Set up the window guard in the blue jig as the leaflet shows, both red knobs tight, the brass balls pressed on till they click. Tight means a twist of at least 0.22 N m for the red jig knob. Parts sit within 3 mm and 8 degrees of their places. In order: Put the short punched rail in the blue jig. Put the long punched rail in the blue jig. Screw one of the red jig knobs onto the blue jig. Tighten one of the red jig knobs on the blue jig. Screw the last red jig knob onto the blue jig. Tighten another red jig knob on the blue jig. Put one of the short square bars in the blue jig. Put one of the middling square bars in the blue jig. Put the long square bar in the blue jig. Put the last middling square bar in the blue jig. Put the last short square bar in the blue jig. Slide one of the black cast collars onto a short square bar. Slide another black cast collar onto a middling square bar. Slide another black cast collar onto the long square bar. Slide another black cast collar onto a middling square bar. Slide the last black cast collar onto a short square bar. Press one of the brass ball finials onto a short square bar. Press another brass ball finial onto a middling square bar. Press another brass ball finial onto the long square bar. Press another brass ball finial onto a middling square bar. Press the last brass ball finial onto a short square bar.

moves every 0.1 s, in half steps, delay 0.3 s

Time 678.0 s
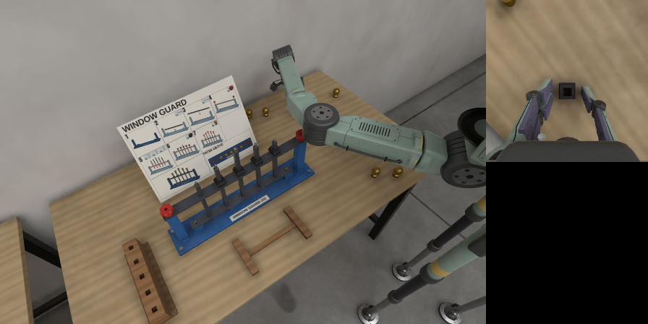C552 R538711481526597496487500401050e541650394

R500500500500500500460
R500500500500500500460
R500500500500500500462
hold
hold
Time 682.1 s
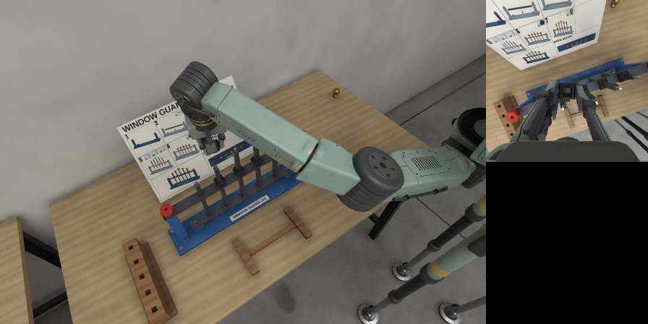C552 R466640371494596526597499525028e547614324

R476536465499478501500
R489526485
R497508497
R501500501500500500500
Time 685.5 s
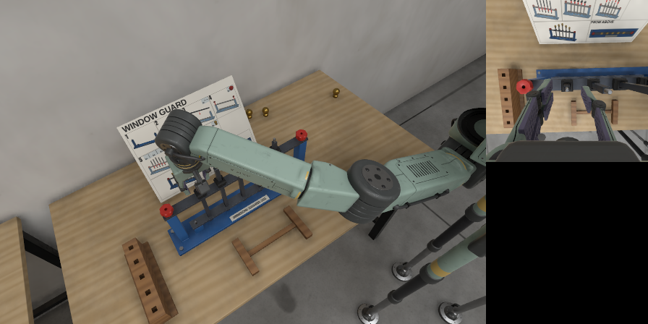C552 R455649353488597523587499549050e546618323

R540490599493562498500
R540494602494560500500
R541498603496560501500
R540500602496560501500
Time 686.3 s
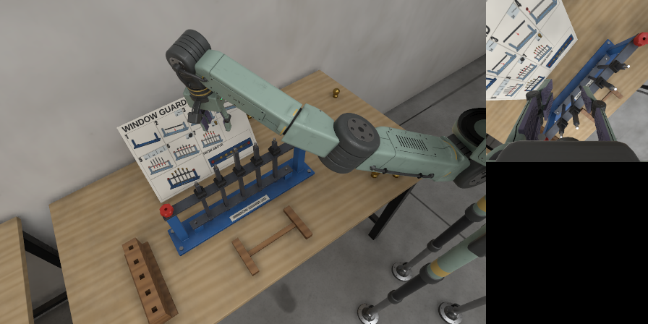C552 R470637392506598517594501465050e542612346

R537528596497560503500
R538534593497560506500
R536544592497560506500
R535552590498560504500
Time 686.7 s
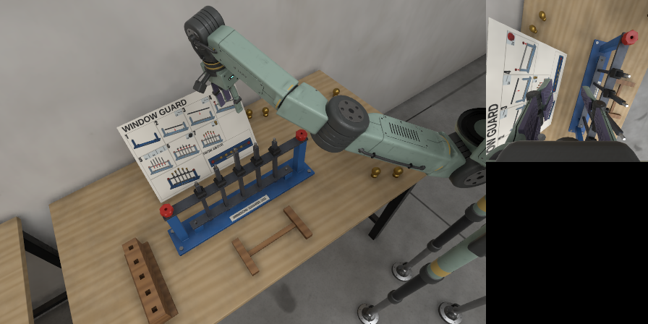C552 R480641417511599509563500423050e540614363

R534558586501560504500
R532566585501562507500
R530572579500562506500
R528576575501560504500
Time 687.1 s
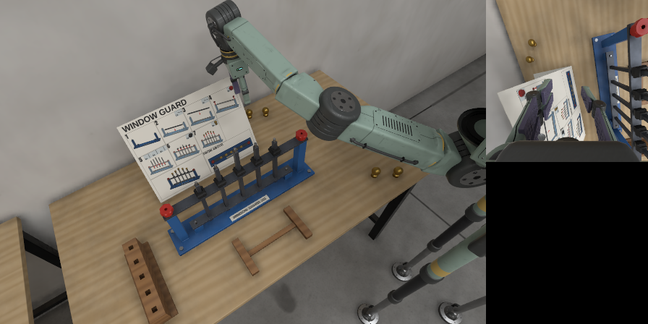C552 R487649434511599503529499404050e540617371

R527578570503560506500
R527580570503560506500
R527578570503560506500
R528580572504562504500
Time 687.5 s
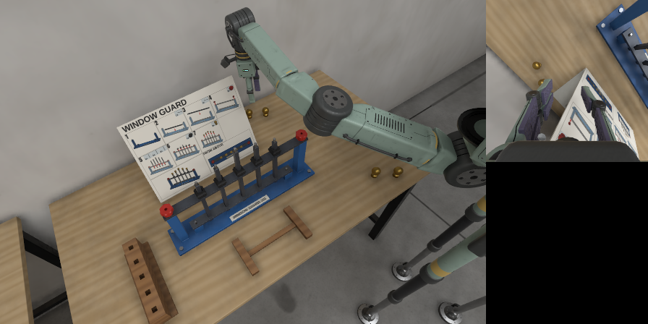C552 R494666453507600498477500403050e539626382

R524578567504558504500
R523578563504556504500
R517566547506546503500
R509552527504532502500
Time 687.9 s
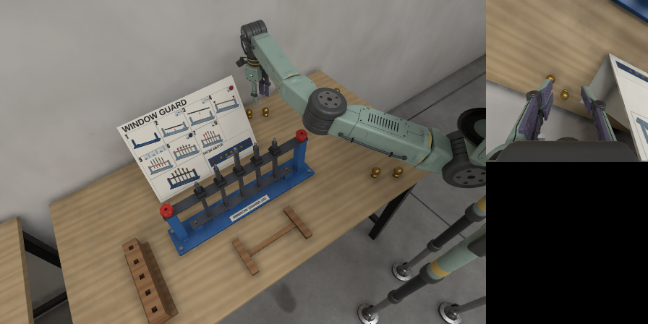C552 R499682467503600498440500420050e540632389

R504528510501516501500
R501508501501504501500
hold
hold
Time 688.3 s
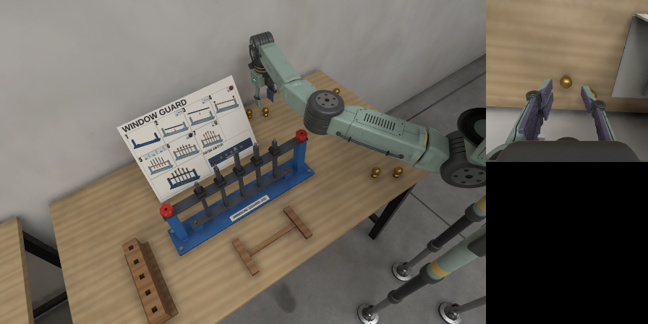C552 R503697477501600500416500446050e542641396

R499532501
R499560501
R500562500
R500544500
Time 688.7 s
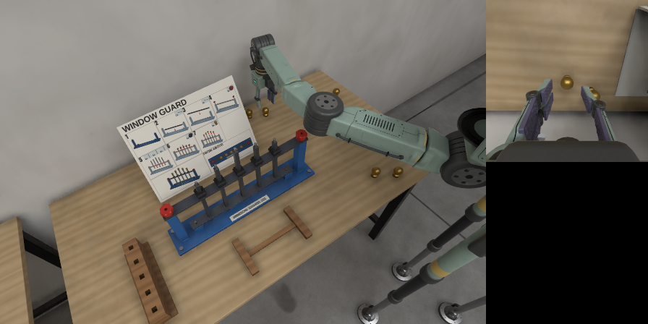C552 R503697477500600500416500446050e541640395

R499520499
hold
R500500500
R501500501500500500460
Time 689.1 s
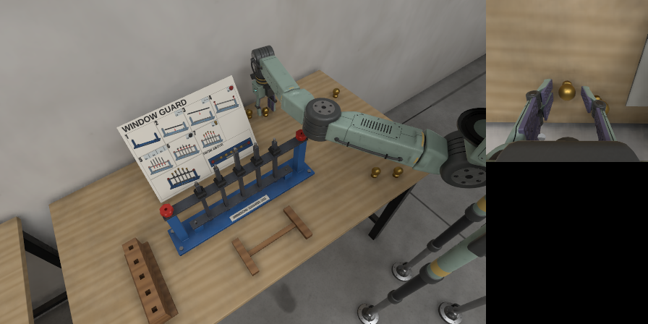C552 R503709478500600500416500446050e541646395

R500500500500500500460
R500500500500500500460
R500500500500500500460
R500500500500500500462
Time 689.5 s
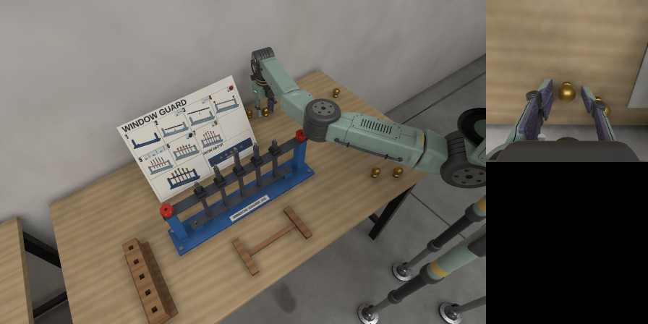C552 R503709478500600500416500446045e541646395

hold
hold
hold
hold
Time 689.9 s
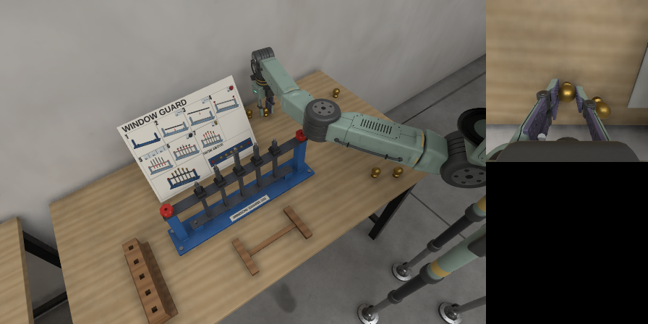C552 R503709478500600500416500446027e541646395

hold
R502472496
R502444487
R501426463
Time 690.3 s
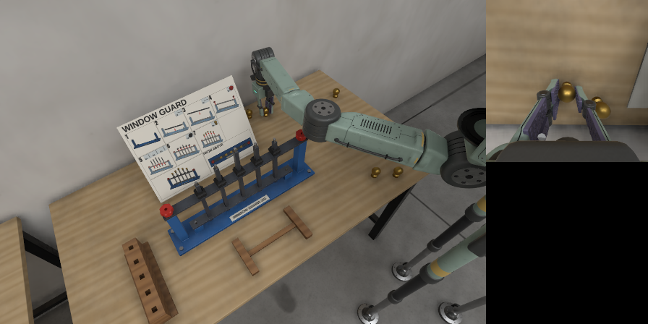C552 R503709477500600500416500446027e541646395

R502428438
R504434422
R506438415
R505438411e486474412
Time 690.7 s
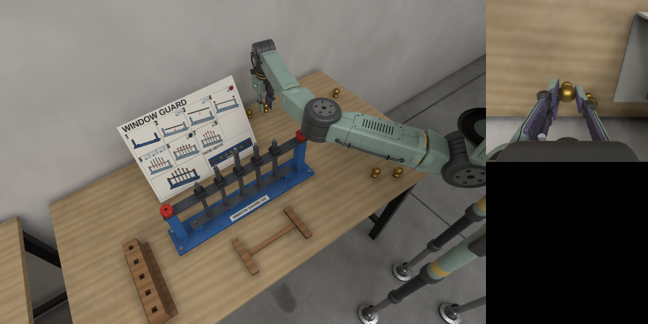C552 R503698472499600501416500446027e539641390

R505438411
R505440411
R505438411
R505438411
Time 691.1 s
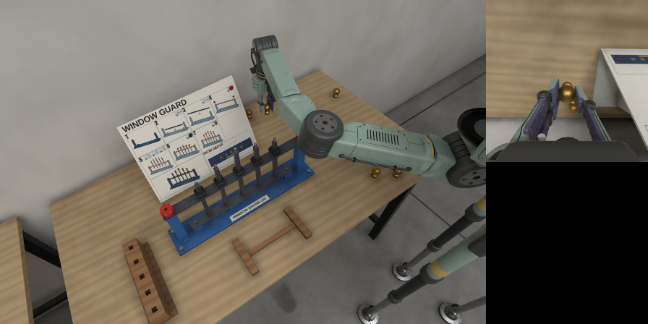C552 R504684454499600501416500446026e535634371

R506440412
R506440412
R505440414
R505440414
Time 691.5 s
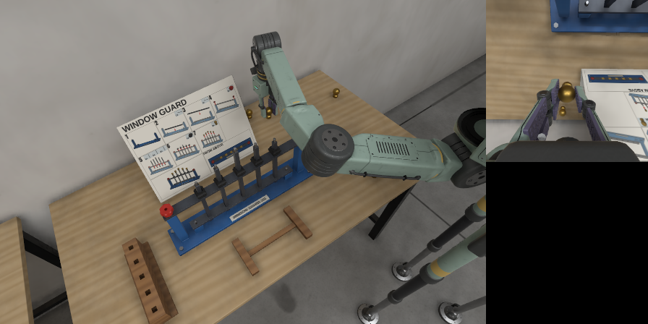C552 R506671435499600501416500446026e536628353

R503440412
R505440411
R506440412
R505440411e536468442
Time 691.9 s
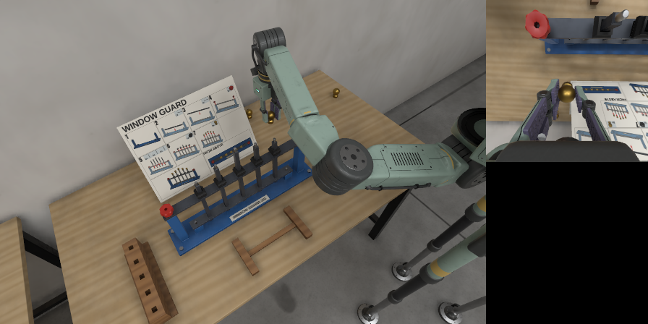C552 R507659416499600501416500446026e540622337

R505448417e542460445
R504476436e533476456
R503502459
R499510479
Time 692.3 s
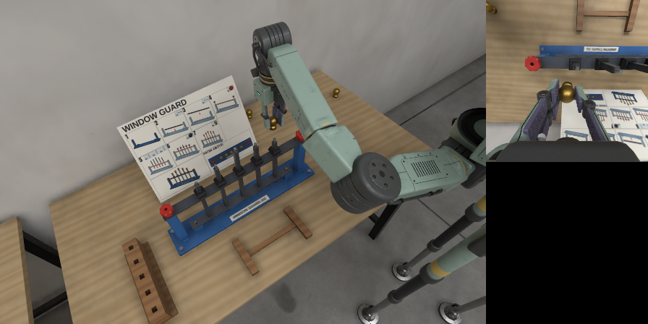C552 R508645395500600501416500446026e549614320

hold
hold
hold
R501508499
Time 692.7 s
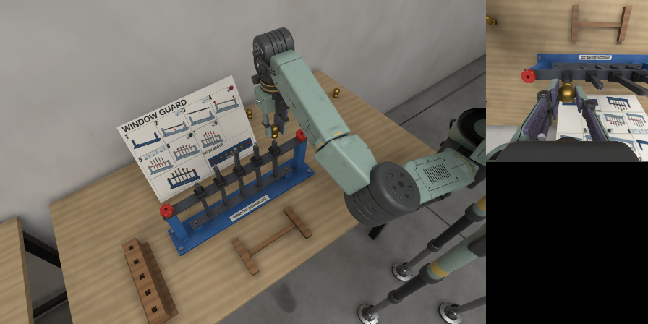C552 R508646389500600500416500446026e552614316

R501516499
R501520499
R500520500
R500524500
R501524499
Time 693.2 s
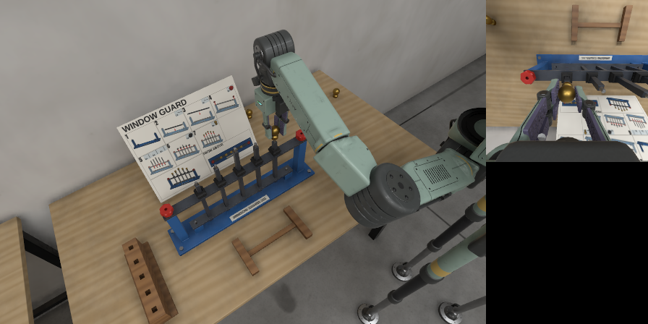C552 R508647389500600500416500446026e552615315

R501514499
hold
hold
R500498500
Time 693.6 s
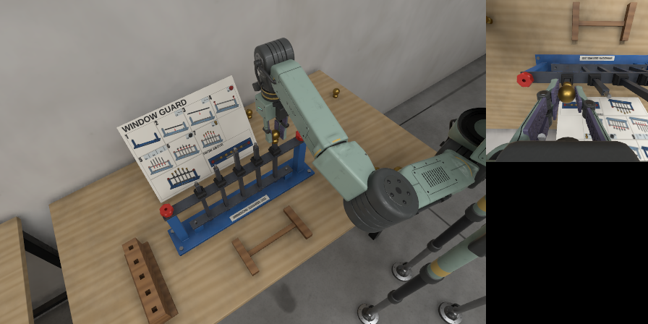C552 R509651389500600501416500446026e551617314

R500486500
R500482500
R500486500499500501500
hold
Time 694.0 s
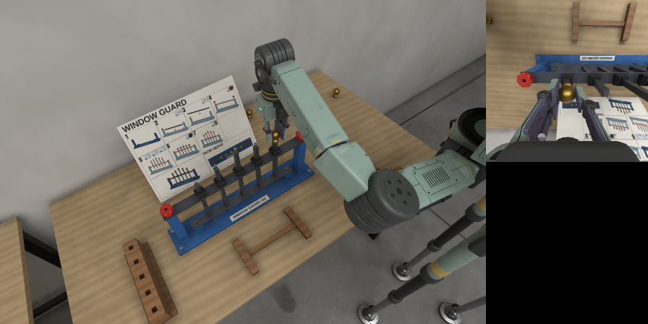C552 R508651389500600501416501446027e551617314

hold
R500508500
R501516499
R501512499
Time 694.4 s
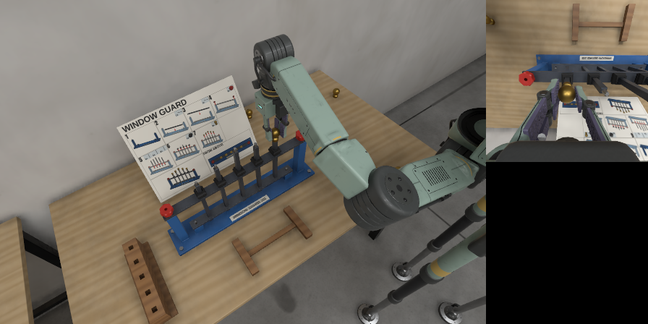C552 R508649389500600500416501446027e551616315

hold
hold
R500502500499500501515
R500502500499500501514
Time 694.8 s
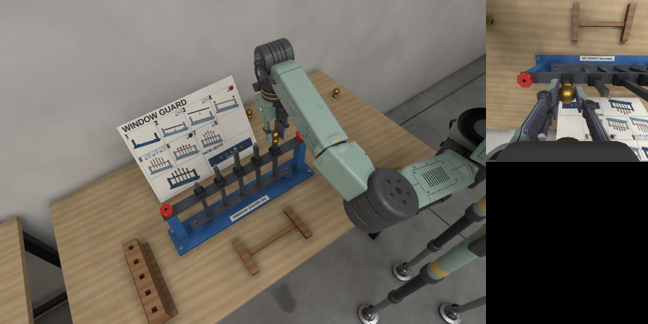C552 R509651389500600500416500446027e551617314

hold
R500500500500500500500
hold
hold
hold
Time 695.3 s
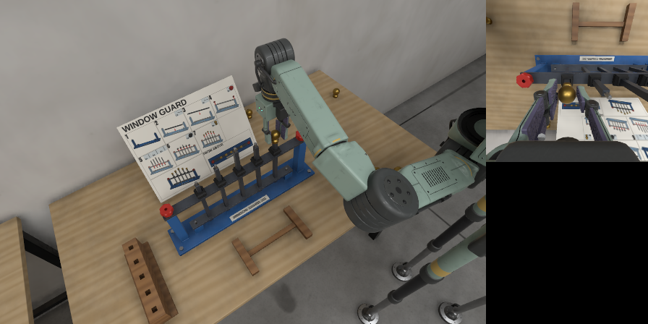C552 R509652389500600500416500446038e551617314

hold
R499472501
R497446506500504500509
R495450532499522499500
R486476565496542498500
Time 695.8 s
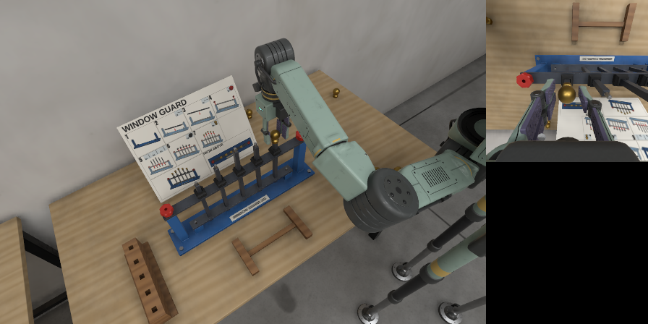C552 R509651389500600500416500446041e551617314

R480506587493558498500
R480530593493566498500
R479546595492570500500
R480552590493568501500
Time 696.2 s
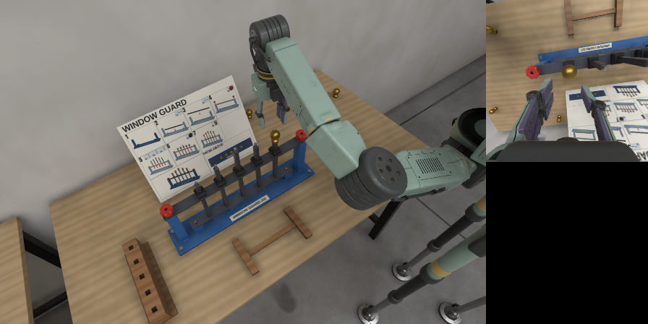C552 R506643399501600498406500465050e548613323

R480554590494568503500
R480558590494568503500
R481560588494568505500
R480562584494568505500
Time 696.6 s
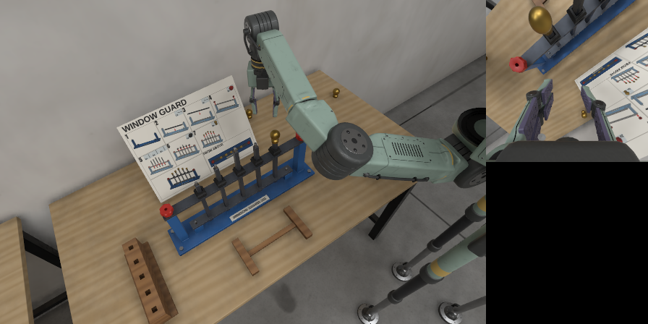C552 R501654421499600491402501522050e539619348

R478564586495570507500
R480566584495568507500
R481566586497570508500
R481566586498570507500
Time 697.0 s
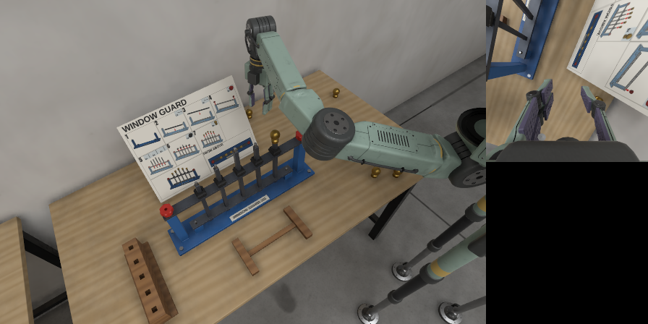C552 R498665437493599489421501562050e537623361

R480564584500570508500
R480564584500570508500
R478566583501568510500
R480564576501562510500
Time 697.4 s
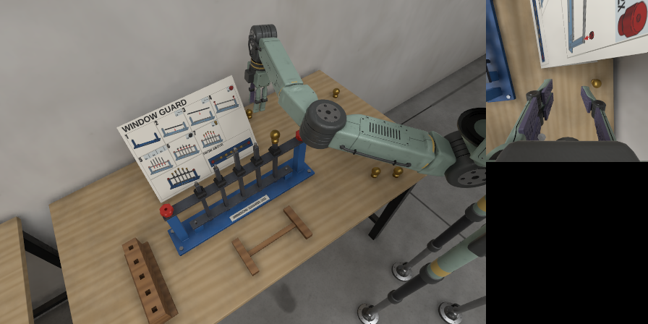C552 R494679456483598492463501593050e537630375

R488558555503550509500
R493548534503536506500
R495526513503518503500
hold
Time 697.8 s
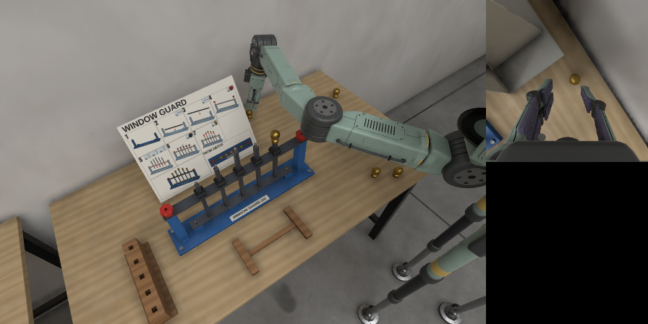C552 R490694474476597503514501599050e539639388

hold
hold
R493532501
R486560502
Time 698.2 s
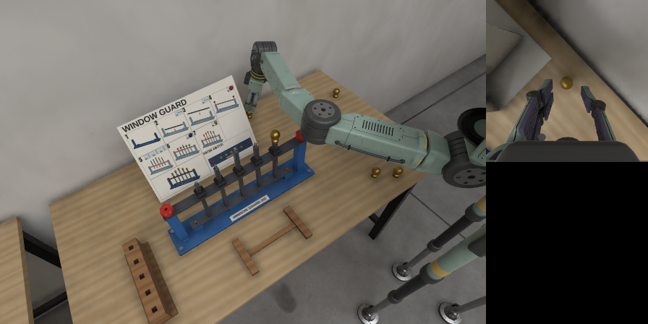C552 R489697475475597506522500598050e539641388

R486560502
R490540501
R496518501
R499508501
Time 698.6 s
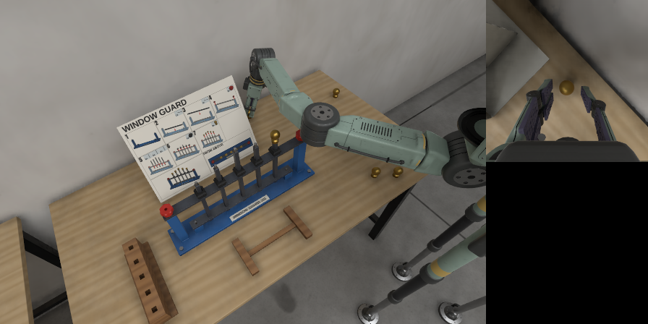C552 R487707476475597505521500598050e539646389

R500502500
R500500500500500500460
R500498500500500500460
R500500500500500500460
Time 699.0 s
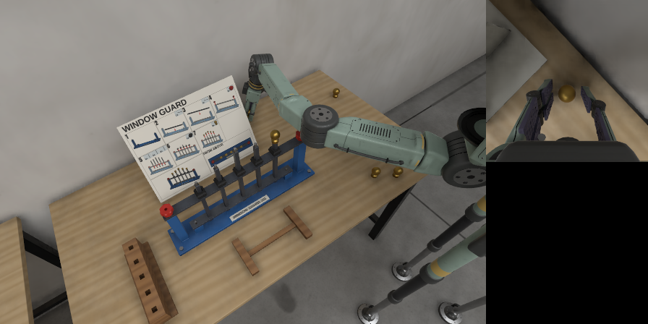C552 R486709476475597506521500598050e539647390

R500500500500500500460
R500500500500500500460
hold
hold
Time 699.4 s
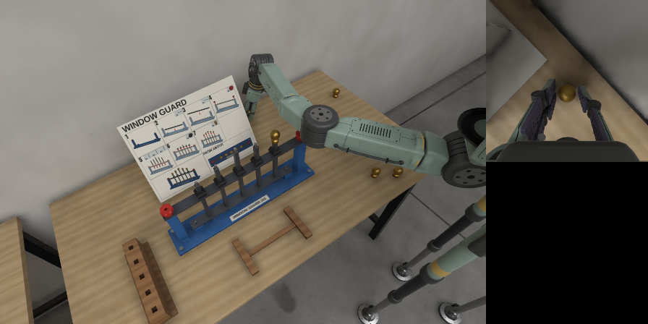C552 R486709476475597506521500598035e539647390

hold
hold
hold
R503472497
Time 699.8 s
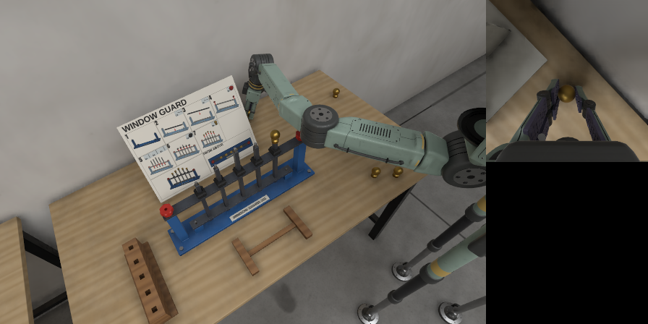C552 R486709476475597506521500598027e539647390

R506444489
R521432464500504500500
R535438438500506500500
R540444422500506500500
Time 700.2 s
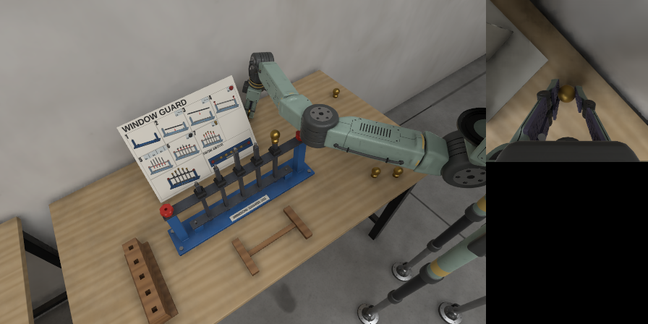C552 R487703475475597506522500598026e538644388

R537446416500506497500e487476400
R532446413499506496500
R526446413497506497500
R520444413499506499500
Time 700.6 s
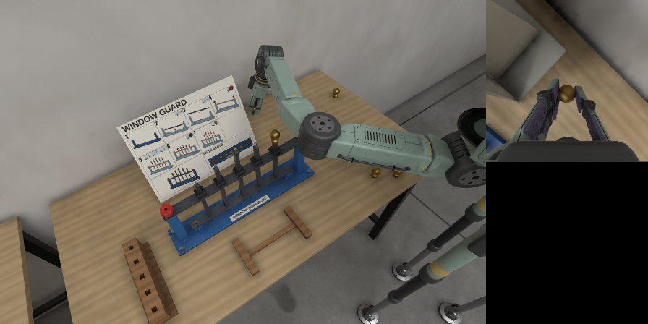C552 R494692462474596508526499597026e535638373

R515440410499508499500
R508438411499508499500
R503438412499506499500
R499438414499506499500
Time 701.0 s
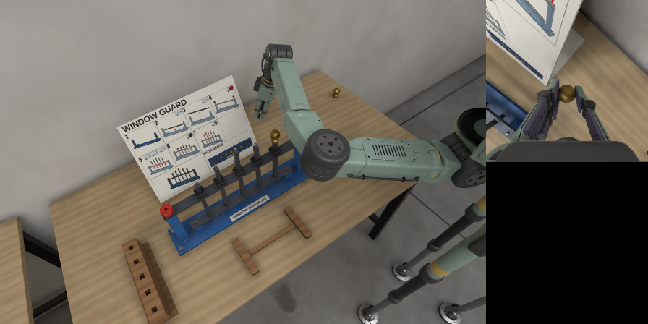C552 R499679441475596509531500595026e536631348

R493436413499506499500
R491434413499506499500
R492436415500508500500
R491436413500508500500
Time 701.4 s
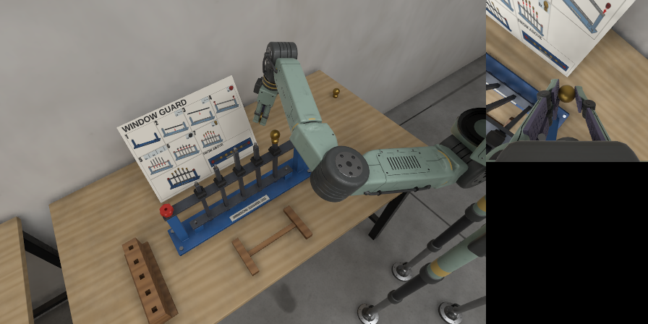C552 R499665422476597509536500593026e540625332

R490436416499506499500
R490434416499506499500
R490436416500506500500
R490440416500506500500
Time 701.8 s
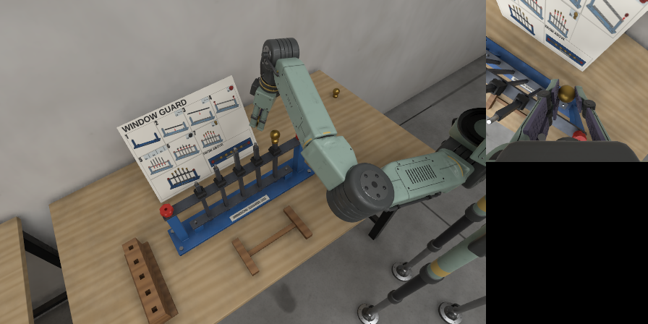C552 R498653406476597511540500592026e545622322

R492446420500506500500
R494472437500504500500
R496502460499502499500
R495510480
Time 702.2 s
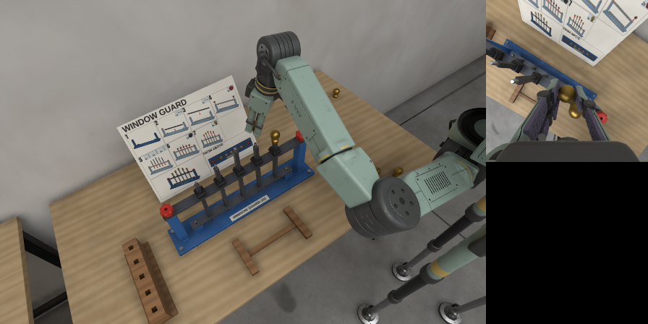C552 R496640388477597512544500590026e552619312

hold
hold
hold
R503508500500502503500
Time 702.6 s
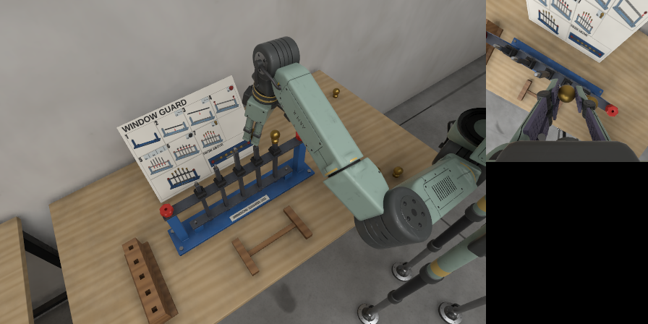C552 R495639380478597512546499589026e555620307

R504516502
R503520500
R500522500
R500524500
R501524499
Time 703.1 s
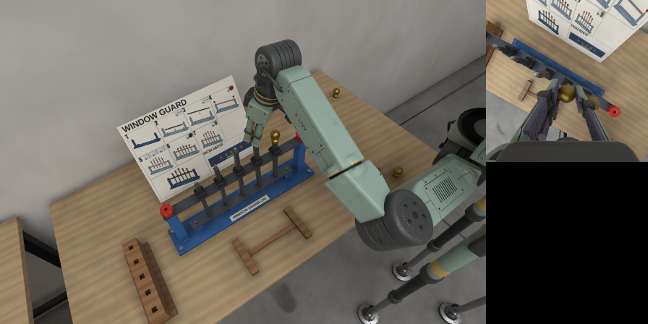C552 R495641380476596512546500589026e556621306

R501514499
hold
hold
R500498500
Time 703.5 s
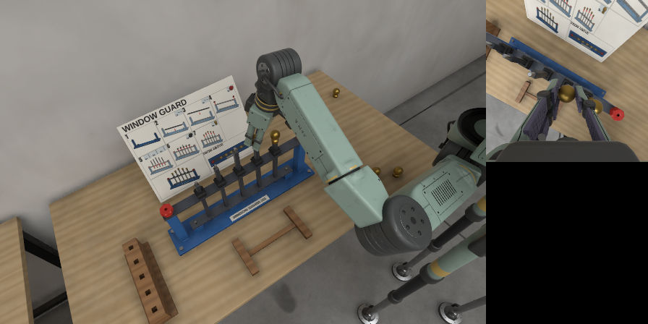C552 R495645380476596512547500588026e556623304

R500486500
R500484500
R501488499
hold
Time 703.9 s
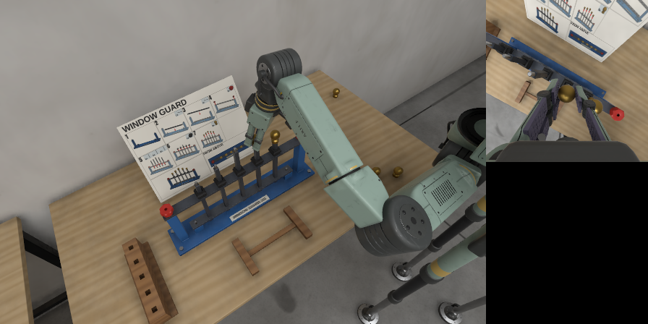C552 R495645381477596512547500588026e556623304

hold
R500506500
R501514501
R501512501
hold
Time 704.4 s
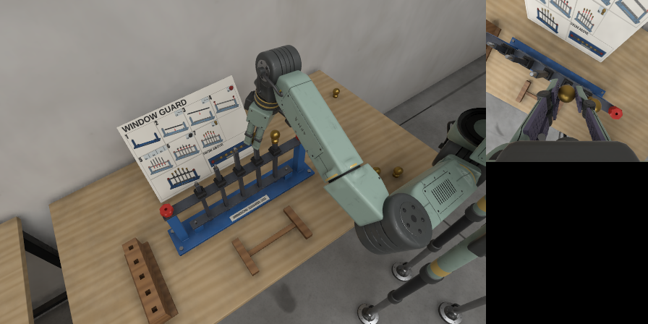C552 R495643380477596512546500589026e556622305

hold
R500504500500500500515
R500504500500500500514
hold
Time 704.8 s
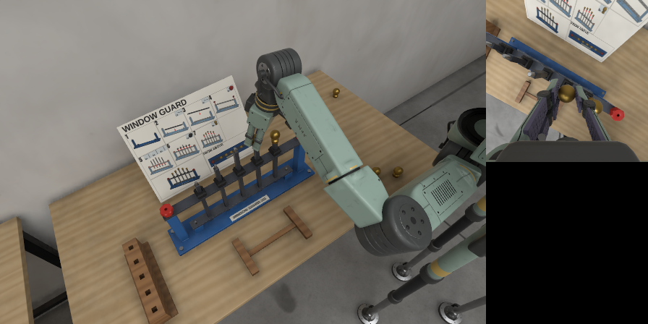C552 R495645381476596512546500589026e556623305

hold
hold
hold
hold
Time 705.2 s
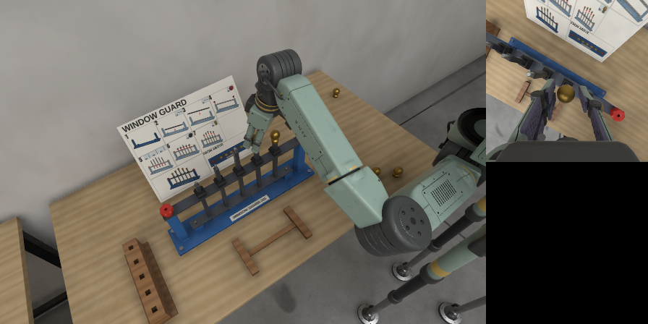C552 R495645381476596512547500589041e556623304

hold
R500478500
R500454500
R500436500
R500432500
R499440501
R499456501
